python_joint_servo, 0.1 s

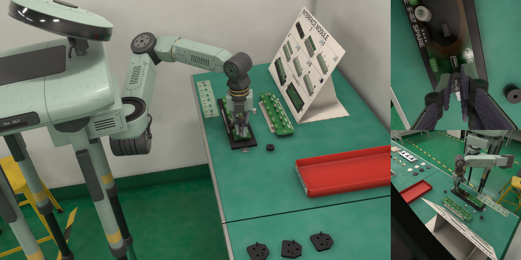R joints -74 109 77 125 67 89 -121, 593 50 56, 0 0 -100, 93 -37 0, 11. Torso joints 568. Base. Camera 253 -1074 939, 13 79 -59, 96 -24 -11
arm.servo_j([-1.300, 1.903, 1.340, 2.182, 1.166, 1.561, -2.112])
arm.gripper.move(0.011)
torso.move(0.568)
base.move(0.000, 0.000, 0.000)

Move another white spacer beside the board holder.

arm.servo_j([-1.305, 1.925, 1.300, 2.158, 1.126, 1.589, -2.100])
arm.gripper.move(0.007)
